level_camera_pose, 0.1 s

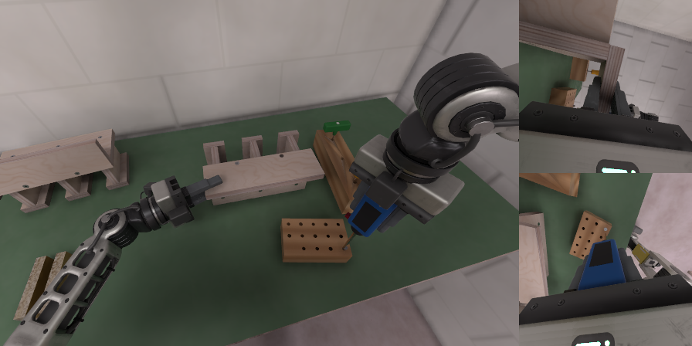R 182 319 182, 0 100 1, 64 1 -77, 42. L -95 396 298, 86 0 51, 0 -100 0, 18. Base. Head 0 50. Camera 535, 0 77 64, 100 0 0
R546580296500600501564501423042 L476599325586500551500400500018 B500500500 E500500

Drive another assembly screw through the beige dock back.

R546580296500600501564501423032 L476599325586499551499400499000 E501500
